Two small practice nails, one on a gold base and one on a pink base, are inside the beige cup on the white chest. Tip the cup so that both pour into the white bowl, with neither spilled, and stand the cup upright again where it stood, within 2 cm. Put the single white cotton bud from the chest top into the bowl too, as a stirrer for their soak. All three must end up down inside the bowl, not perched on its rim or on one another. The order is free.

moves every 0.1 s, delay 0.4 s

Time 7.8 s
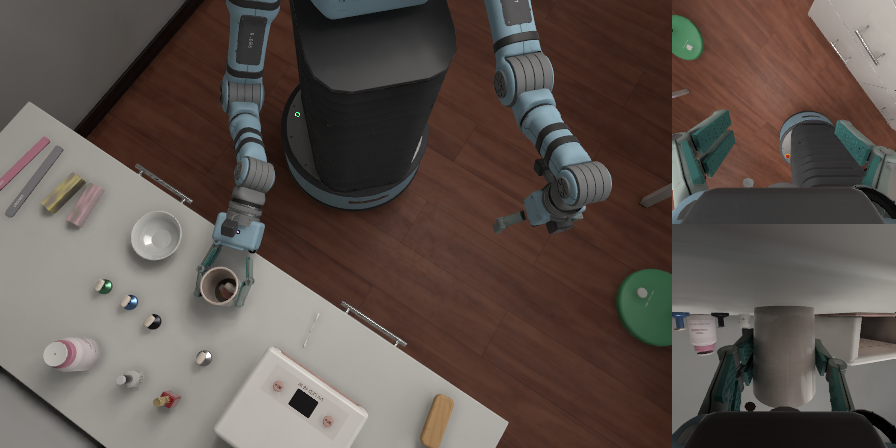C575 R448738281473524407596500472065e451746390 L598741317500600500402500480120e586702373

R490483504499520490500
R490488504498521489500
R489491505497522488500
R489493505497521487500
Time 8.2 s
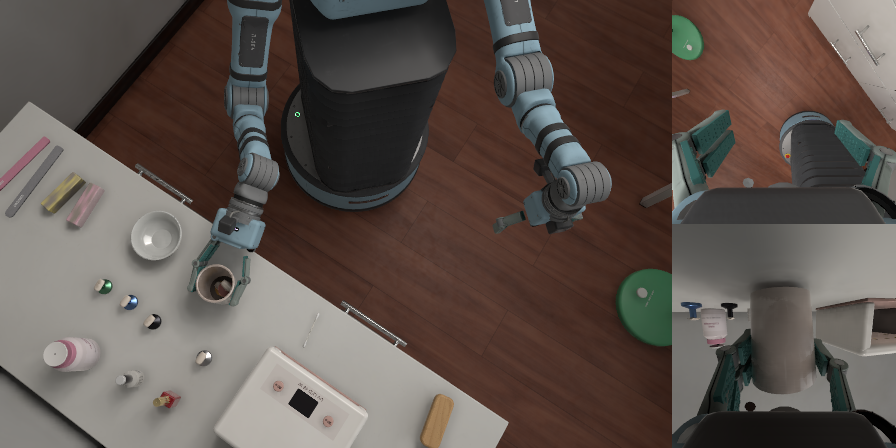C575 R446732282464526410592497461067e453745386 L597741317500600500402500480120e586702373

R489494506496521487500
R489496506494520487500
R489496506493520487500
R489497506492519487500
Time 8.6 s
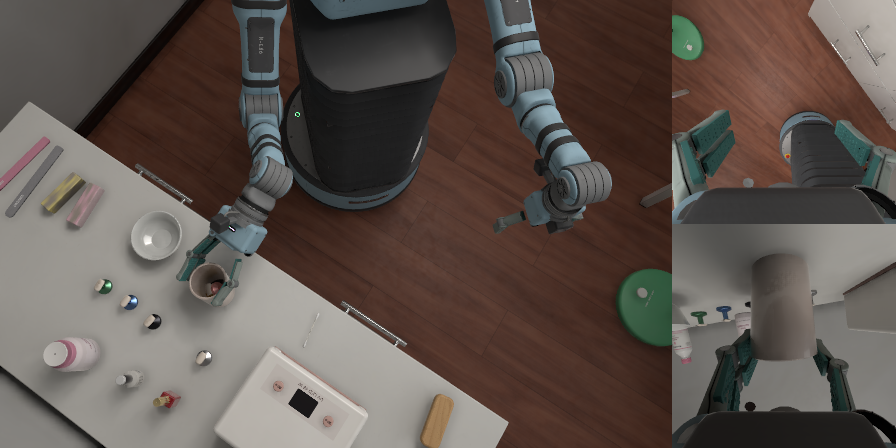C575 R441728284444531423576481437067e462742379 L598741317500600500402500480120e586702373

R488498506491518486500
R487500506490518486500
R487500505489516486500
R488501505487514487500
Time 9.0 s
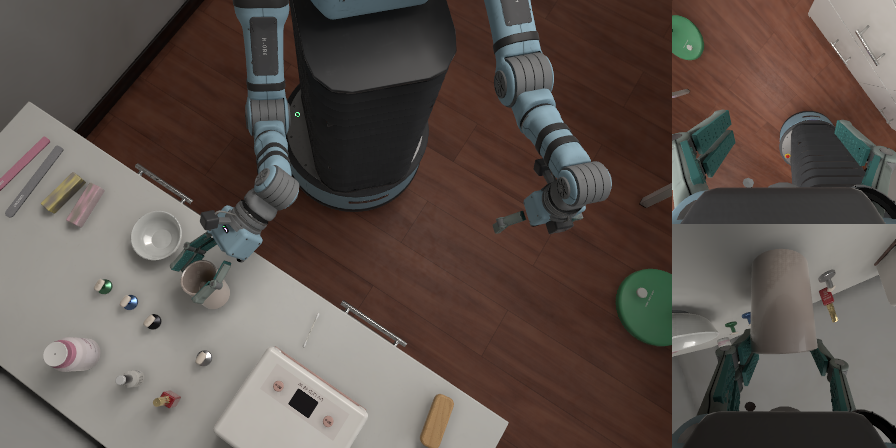C575 R437726286431537438551464422067e467737372 L598741317500600500402500480120e586702373

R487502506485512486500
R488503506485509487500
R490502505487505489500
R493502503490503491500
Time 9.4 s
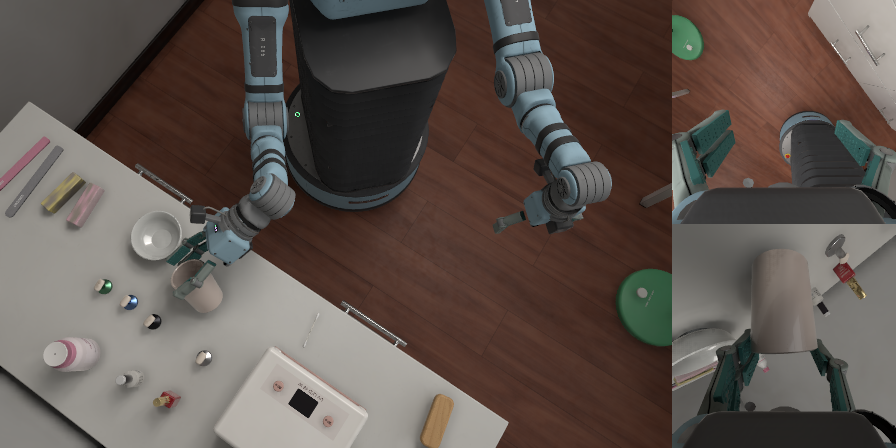C575 R431727288425543449522444420067e466733368 L598741317500600500402500480120e586702373

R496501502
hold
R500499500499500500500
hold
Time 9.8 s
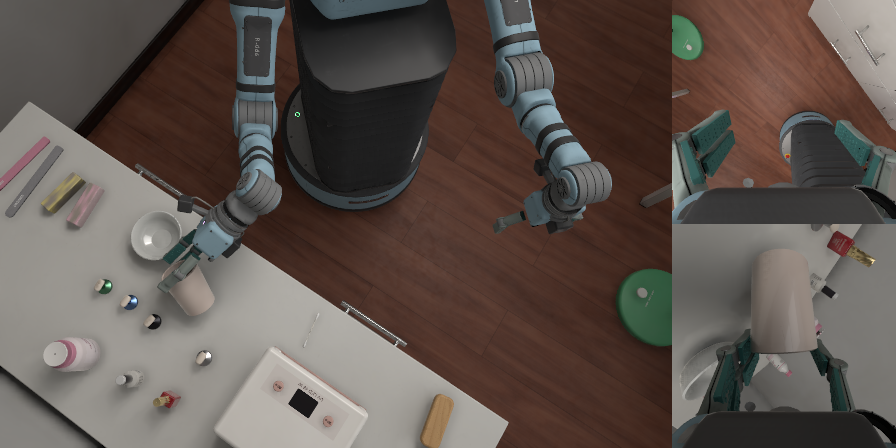C575 R427728290428546448503427432067e461734369 L598741317500600500402500480120e586702373

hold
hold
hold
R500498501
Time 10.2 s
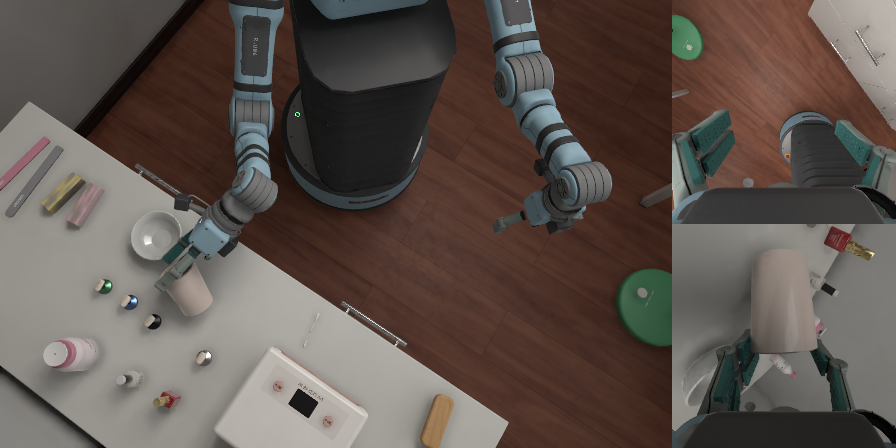C575 R426729290428546448500425434067e459734370 L598741317500600500402500480120e586702373

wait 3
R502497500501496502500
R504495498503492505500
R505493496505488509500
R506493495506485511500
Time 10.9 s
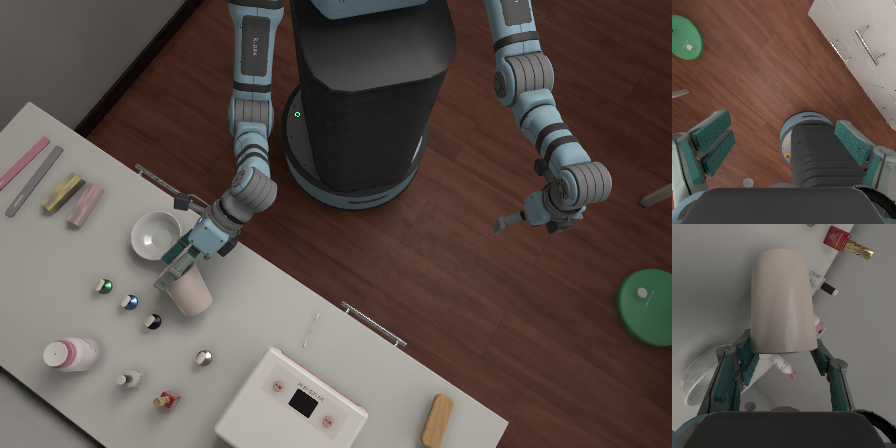C575 R426728290428546448500425434067e458734370 L598741317500600500402500480120e586702373

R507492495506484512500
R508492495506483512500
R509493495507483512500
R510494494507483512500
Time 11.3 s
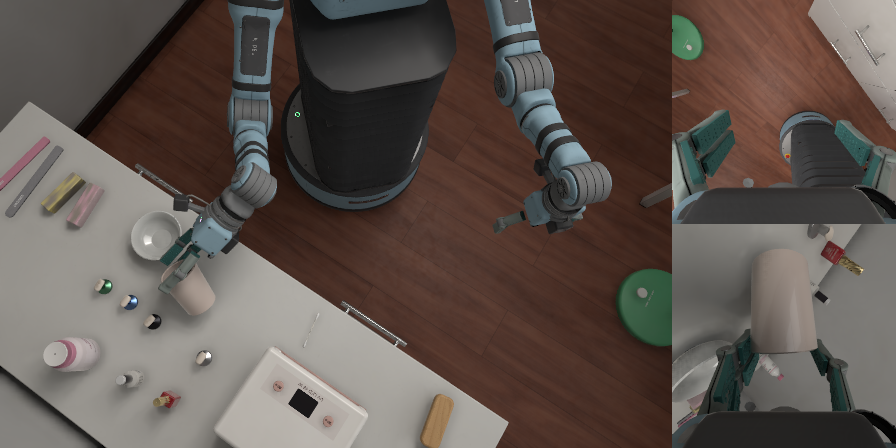C575 R428726289431543441515430431067e458735371 L598741317500600500402500480120e586702373

R511496494507483512500
R512496494506483512500
R512497495506483512500
R513498495507483512500
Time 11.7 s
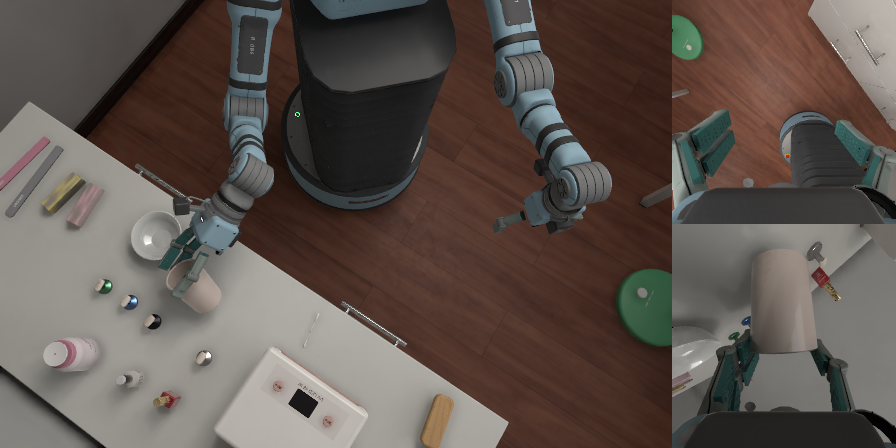C575 R431724286440538430544442431067e455737374 L598741317500600500402500480120e586702373

R514499496507483512500
R515500496507483512500
R516501496506483512500
R516503496507483512500
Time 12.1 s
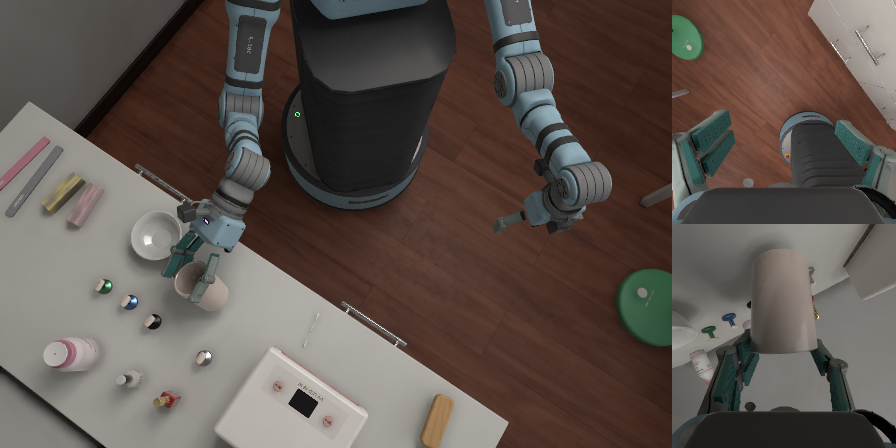C575 R436723284451536420568459440067e452738376 L598741317500600500402500480120e586702373

R516506497507483512500
R516508498507484511500
R511508499505489507500
R506507500502494503500
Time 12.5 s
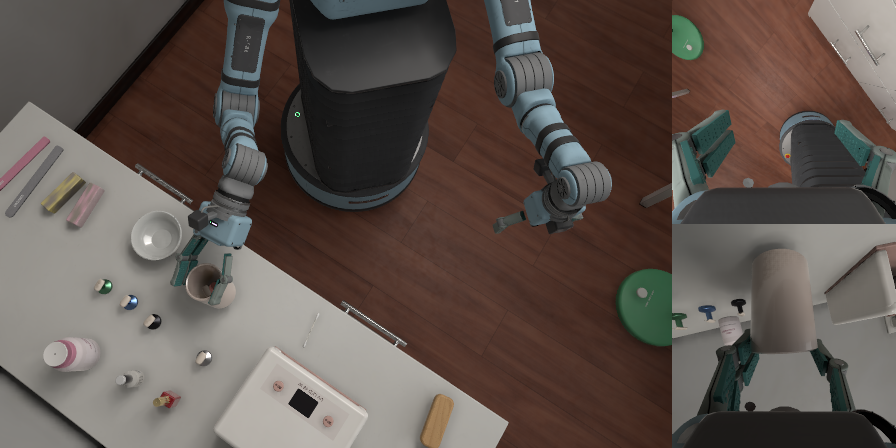C575 R442723282465537414586478455067e450738377 L598741317500600500402500480120e586702373

R502506500501497501500
R501506501501499501519
hold
hold
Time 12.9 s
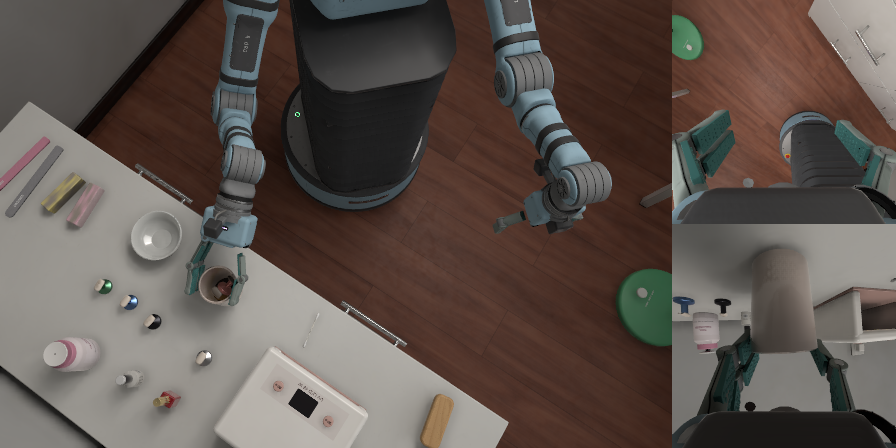C575 R448727281476541412595493471067e448738378 L598741317500600500402500480120e586702373

hold
hold
hold
R500506500497500501500
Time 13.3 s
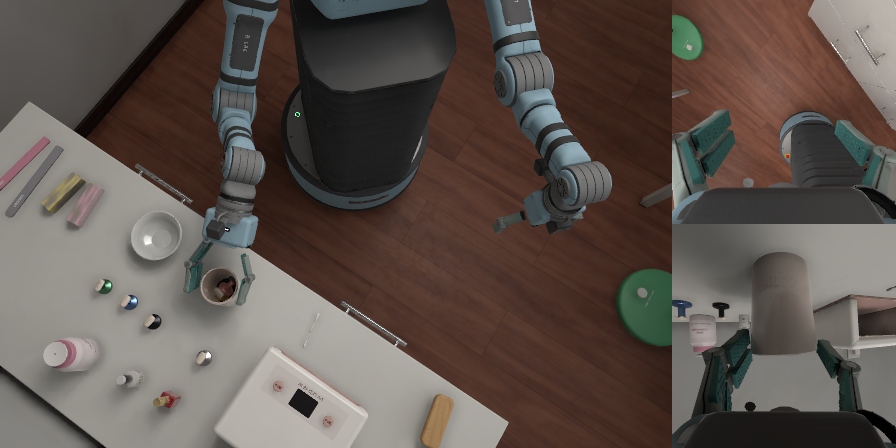C575 R448728281477541412596495472086e448739379 L598741317500600500402500480120e586702373

R500512500494500503500
R499518500492500505500
R499519501491500506500
R499518501492500505500
R500514502494500504500
R501508501496500502500
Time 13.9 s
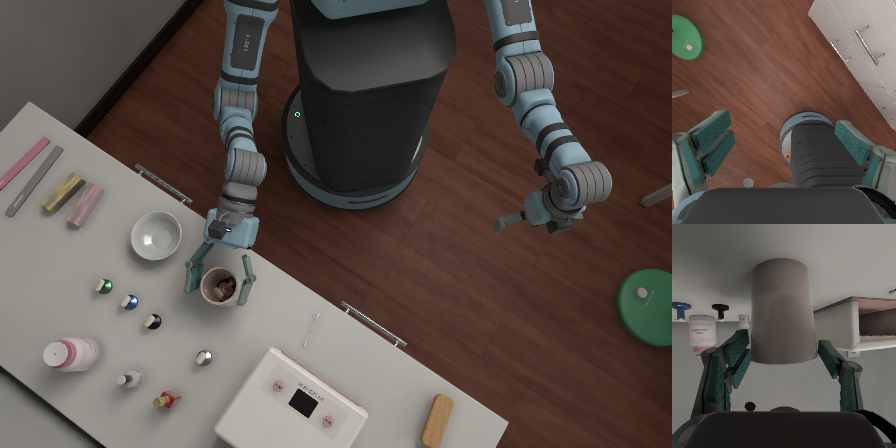C575 R448731281476537410596495472086e448741382 L598741317500600500402500480120e586702373

hold
hold
R500499500500500500462
hold
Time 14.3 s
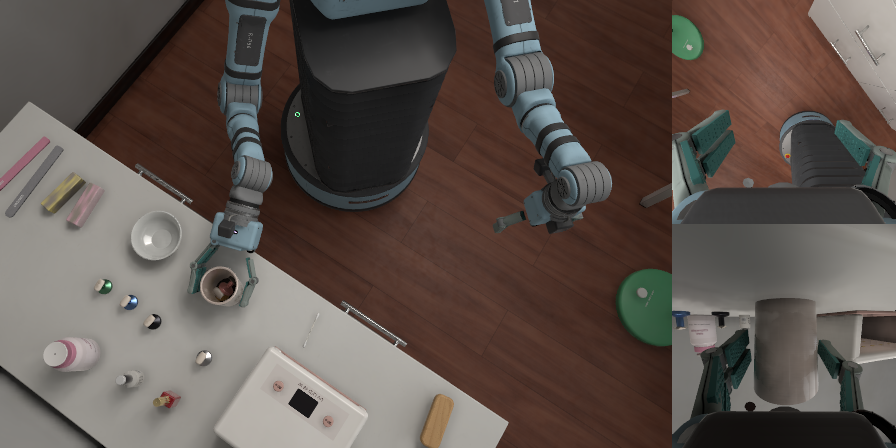C575 R448738281474526407596499473086e450745389 L598741317500600500402500480120e586702373

hold
hold
hold
hold
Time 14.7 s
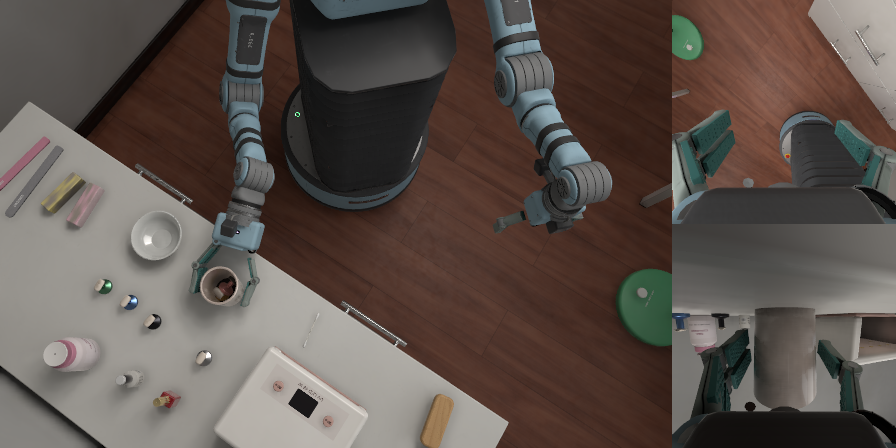C575 R448739281474524407596499473084e450746390 L598741317500600500402500480120e586702373

hold
hold
R498491501500503500500
R496483502500506499500
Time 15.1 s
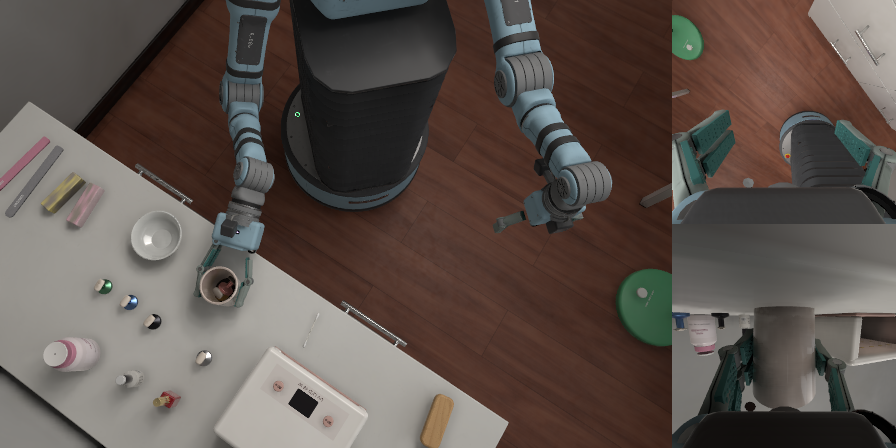C575 R448739281473524407596499473064e450746390 L598741317500600500402500480120e586702373

R494478503500512496500
R492479504500517493500
R490482504499521490500
R490487504499521489500
R490491505498521488500
R489493505497521487500
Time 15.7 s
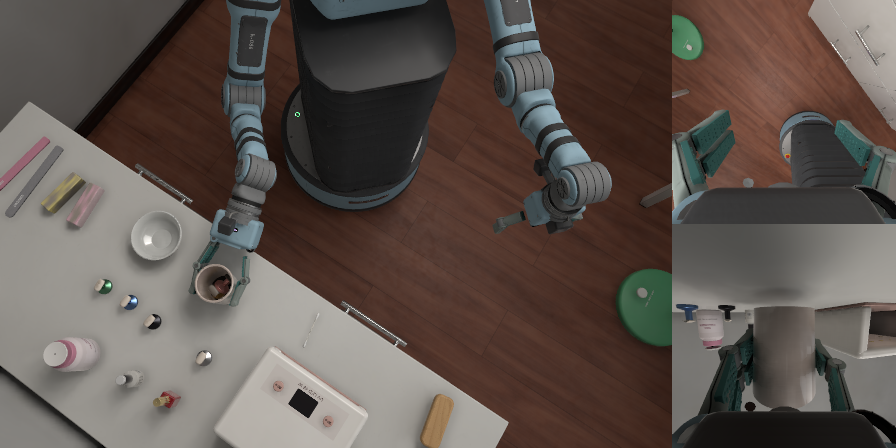C575 R446734282467525409594497465064e453745387 L597741317500600500402500480120e586702373

R489494505495521487500
R489495505494521487500
R489496506493520487500
R488497506493519487500
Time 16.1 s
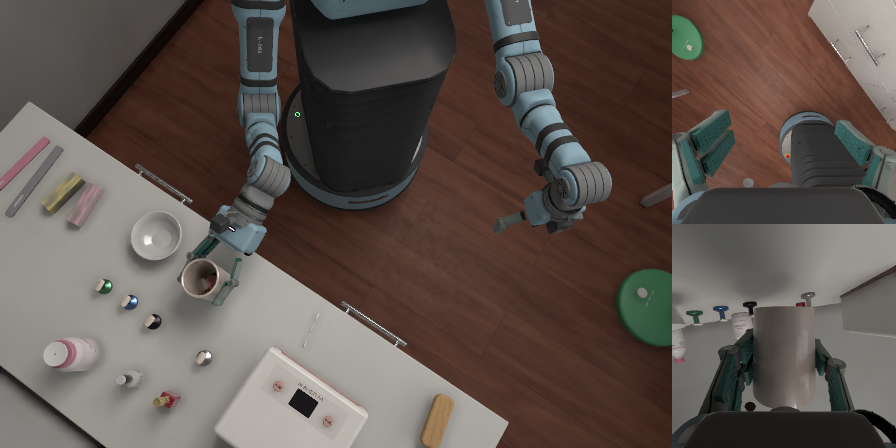C575 R442728283447531421578483440064e462742379 L598741317500600500402500480120e586702373

R488498506491518487500
R488499506490517487500
R488500506488516486500
R487501506487515486500
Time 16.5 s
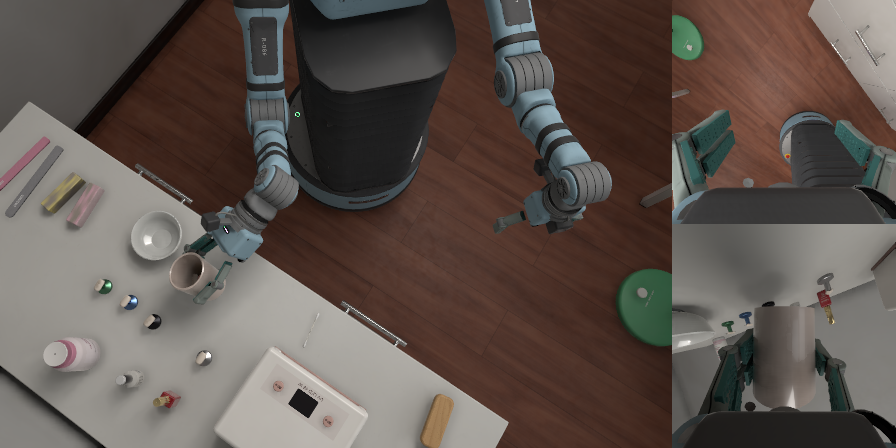C575 R437727285432537436554465423064e466737372 L598741317500600500402500480120e586702373

R487502506486512486500
R488503505486509487500
R490503504487505489500
R493501503490503492500
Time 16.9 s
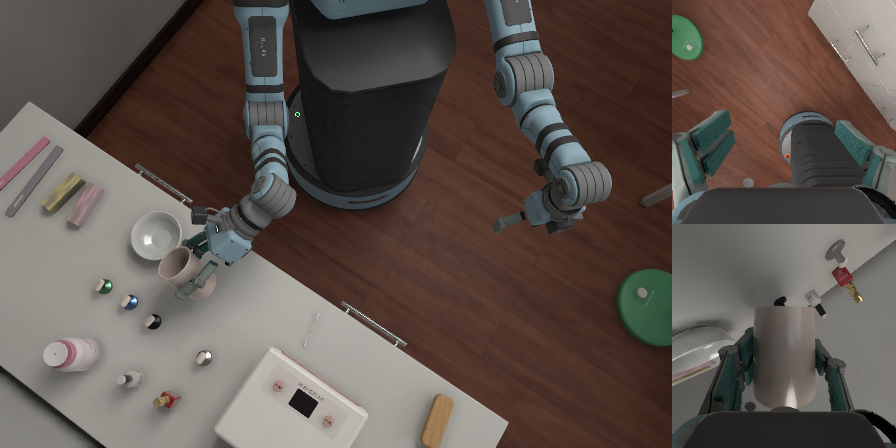C575 R432727287426542448526446420064e466733368 L598741317500600500402500480120e586702373

R496500502
hold
R500499501500500500500
R501499501
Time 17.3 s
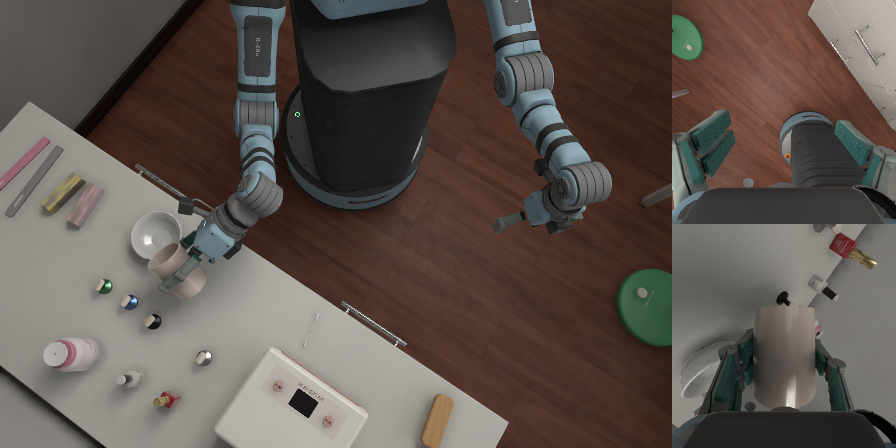C575 R427728289427546449503428430064e461733369 L598741317500600500402500480120e586702373

hold
R500499500499500500500
R499498501496500497500
R499498503493500495500
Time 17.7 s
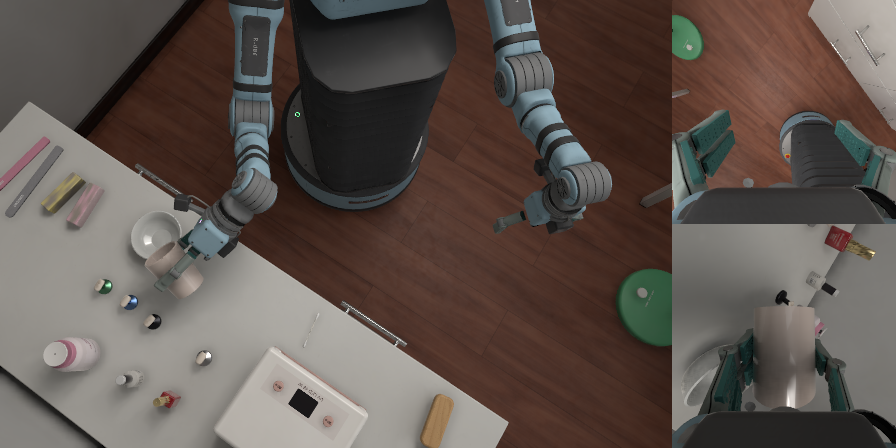C575 R426729290428546448500425434064e459734370 L598741317500600500402500480120e586702373

R498498505489500492500
R497497505487500490500
R496496506485499488500
R496496506484500488500
R496496507484500488500
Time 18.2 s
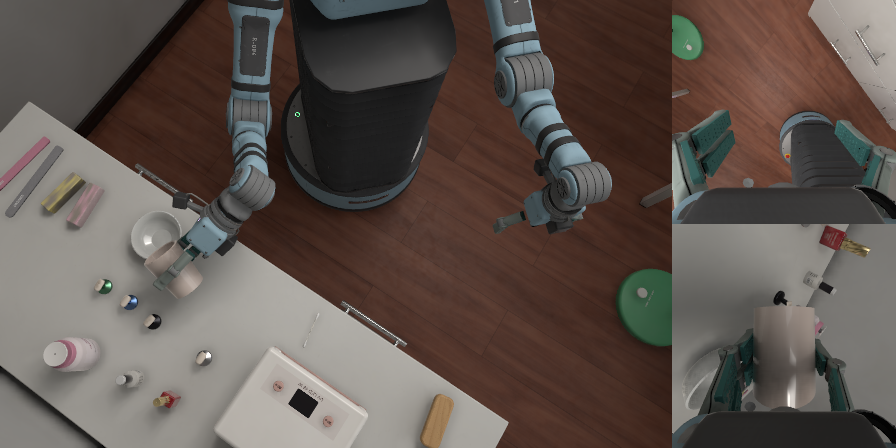C575 R426728290430546446497422437064e457735371 L598741317500600500402500480120e586702373

R495496507485500488500
R495496507486500488500
R495496506487500489500
R496496505488500491500
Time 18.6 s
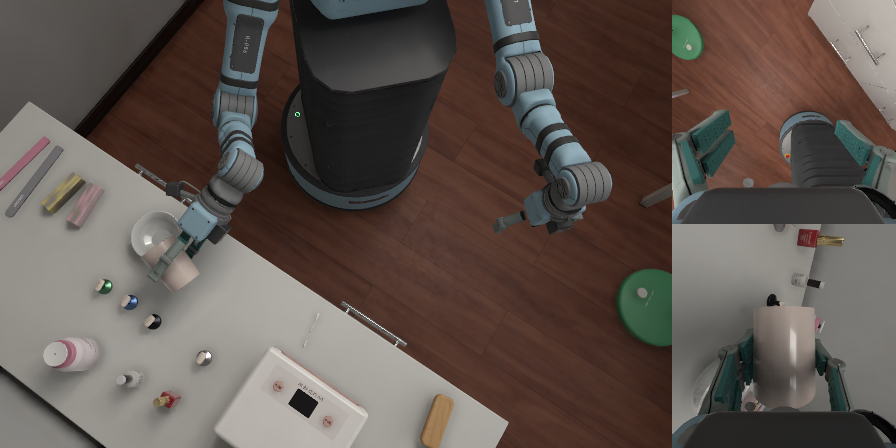C575 R424727293438543435482411458064e446737378 L598741317500600500402500480120e586702373

R496497505489500492500
R497498504491500492500
R497498504492500493500
R497498504492500494500
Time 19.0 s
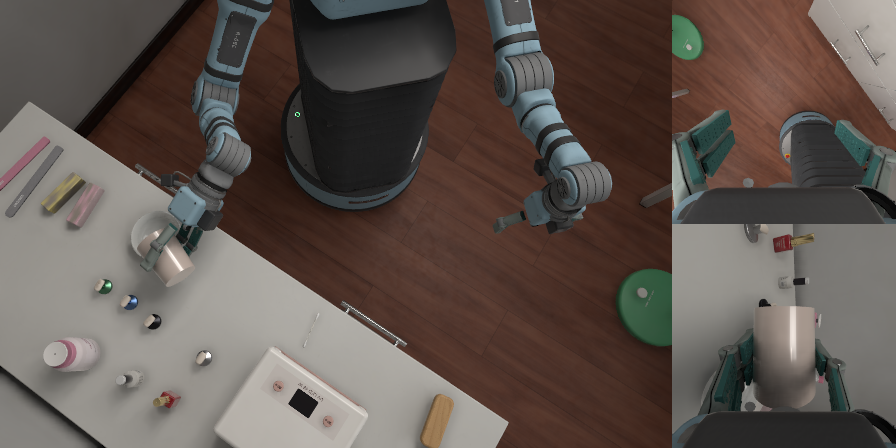C575 R423726295444540427469409474064e437737383 L598741317500600500402500480120e586702373

R497499504492500494500
R498499504492500494500
R498498504492500493500
R497499504492500493500
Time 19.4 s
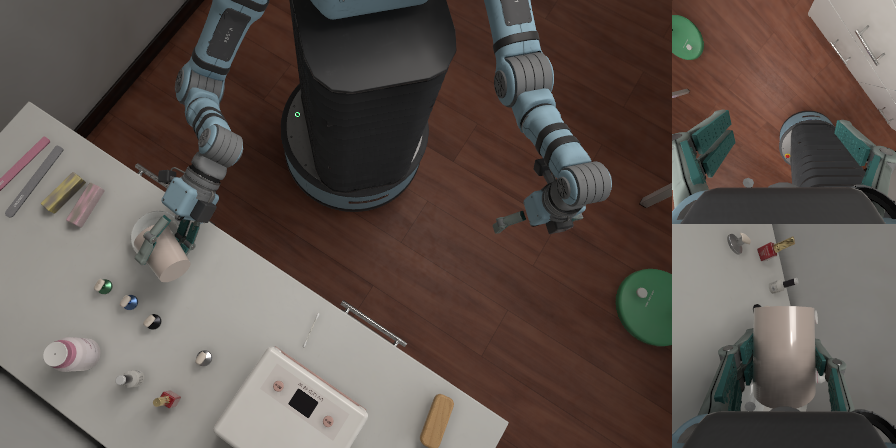C575 R421725297449535422459410487064e430736389 L598741317500600500402500480120e586702373

R497499504492499494500
R497499504492500494500
R497499505492500494500
R497500504493500494500
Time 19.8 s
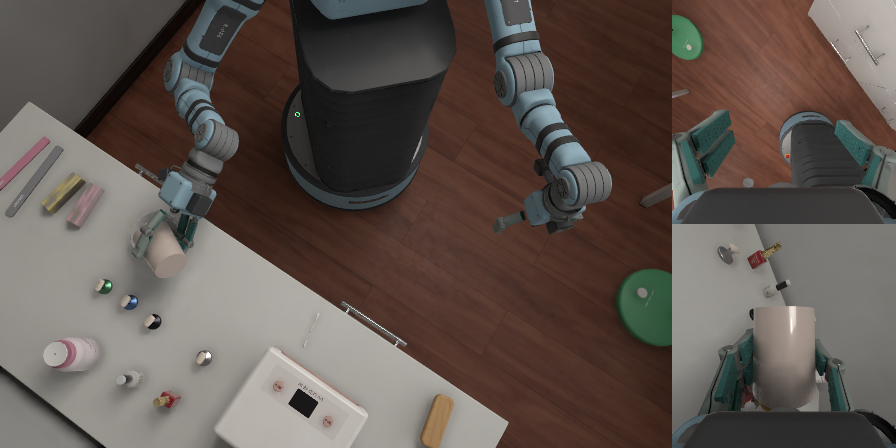C575 R420725298451530418451413497064e424734394 L598741317500600500402500480120e586702373

R498499503494500496500
R499499502
R500499501499500499500
hold
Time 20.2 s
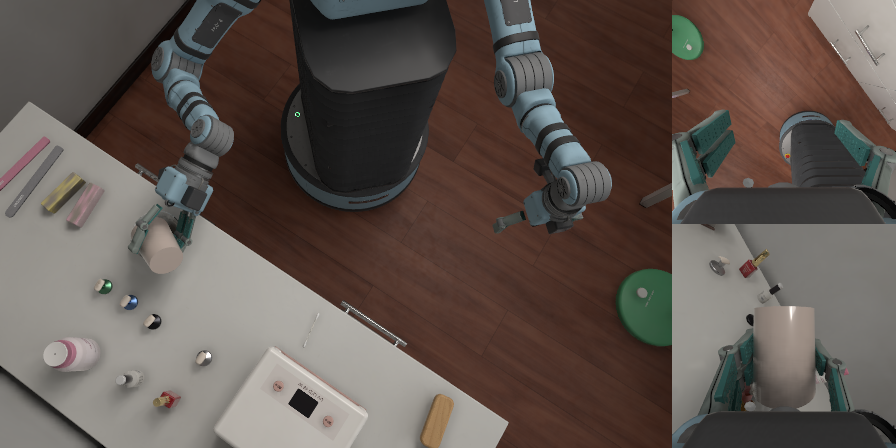C575 R419725300454525415443418507064e419731399 L598741317500600500402500480120e586702373

hold
R502499498504500504500
R504498496510500508500
R506497493516500512500
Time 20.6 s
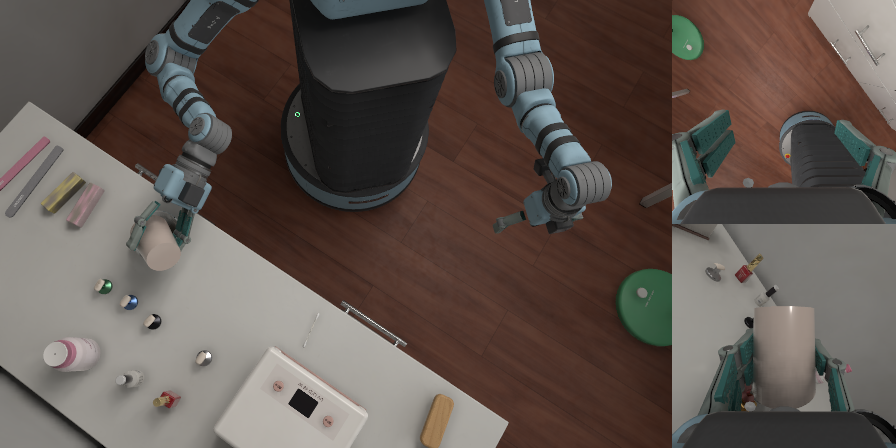C575 R418725300455522413440421511064e416730401 L598741317500600500402500480120e586702373

R507497491520501516500
R508499490523501518500
R509500490524500519500
R509501490523500519500
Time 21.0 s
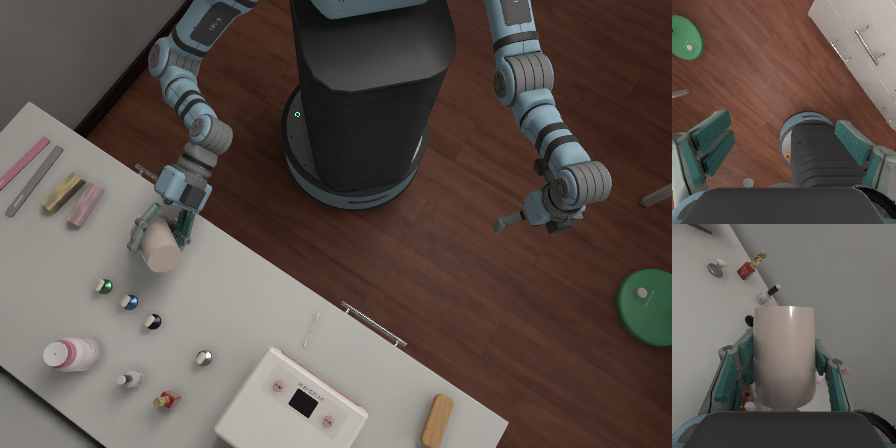C575 R419724300454525415444418506064e419731398 L597741317500600500402500480120e586702373

R509502491523500519500
R509503491524500519500
R509504491524500519500
R509503492523500520500
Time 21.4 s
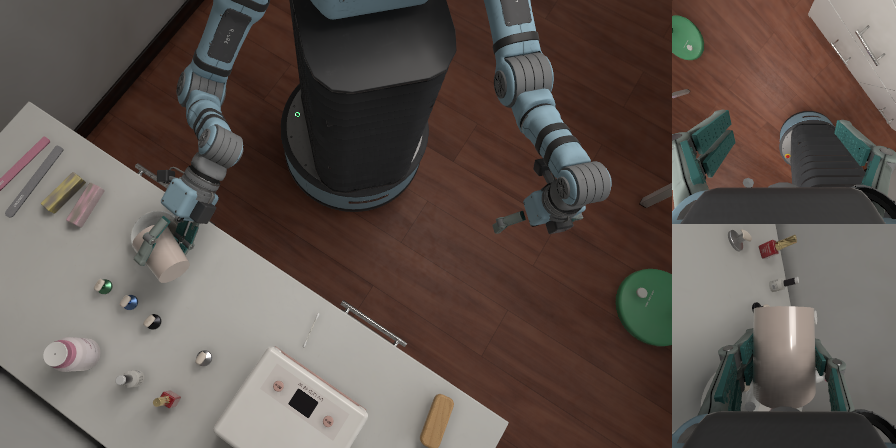C575 R422724295446539425465409478064e434736384 L598741317500600500402500480120e586702373

R511502493523499520500
R513499494522495520500
R516498494521491519500
R516498495518486518500
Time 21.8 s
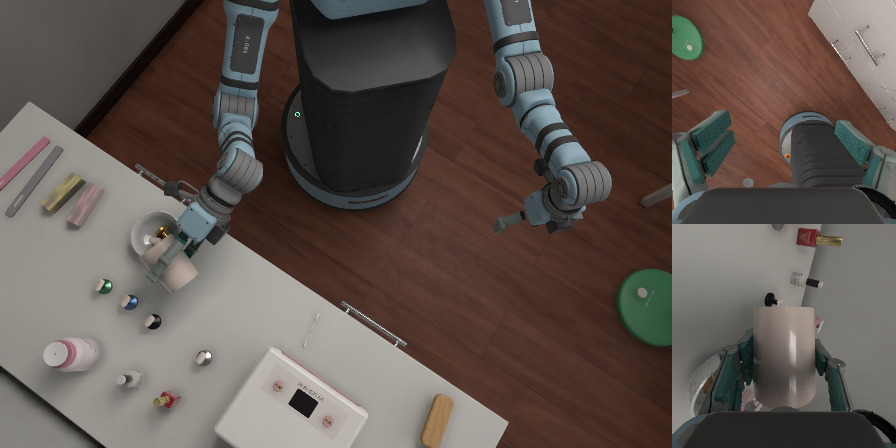C575 R425726291435546440489416447064e452735373 L598741317500600500402500480120e586702373

R516499494516482518500
R515501494514479518500
R515502494512477517500
R515503494509476516500
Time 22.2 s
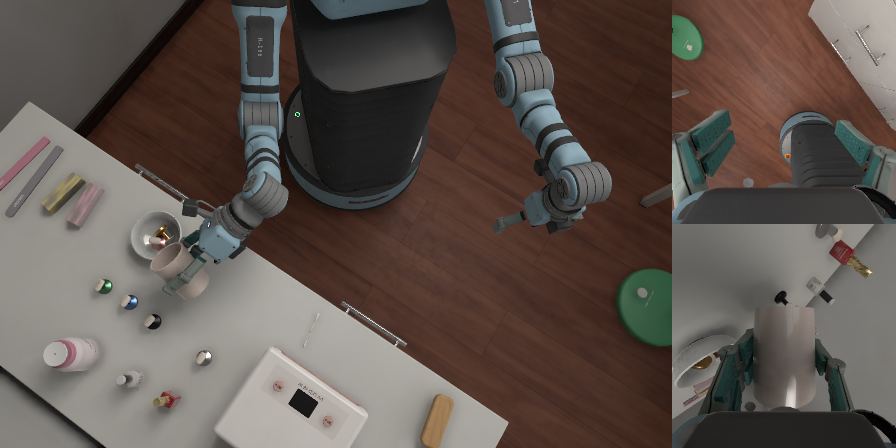C575 R430726288425544450515438423064e465732367 L598741317500600500402500480120e586702373

R514503494507475517500
R514505494506475517500
R514507494504474516500
R513511494502473516500
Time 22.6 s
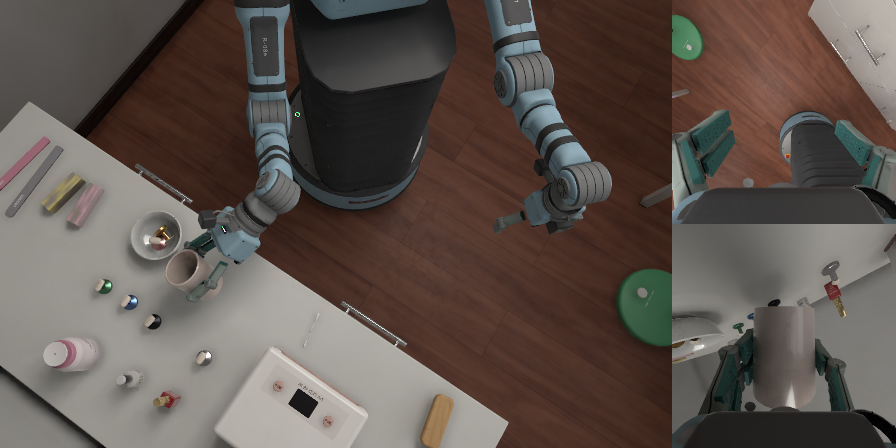C575 R437726286431537438550464421064e467736371 L598741317500600500402500480120e586702373

R512514495501474514500
R510518497500478509500
R507520499500485504500
R504517499500491501500
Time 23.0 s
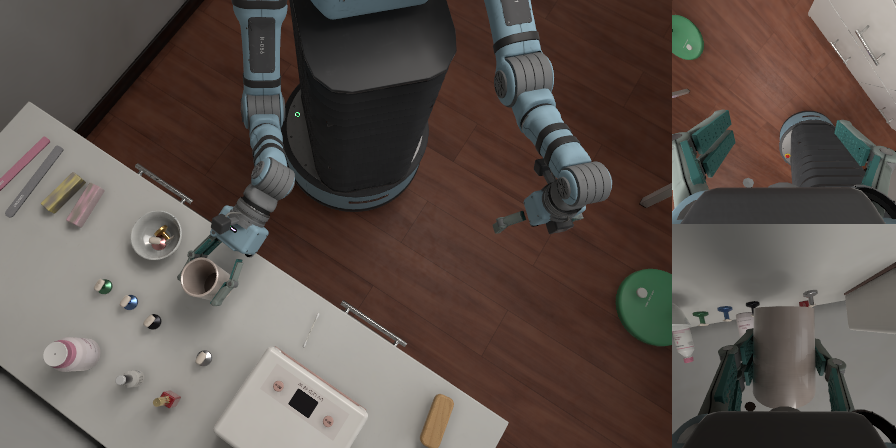C575 R443729283448529420581486443064e462742380 L598741317500600500402500480120e586702373

R502511499500496500530
R501505500
R500502501
hold
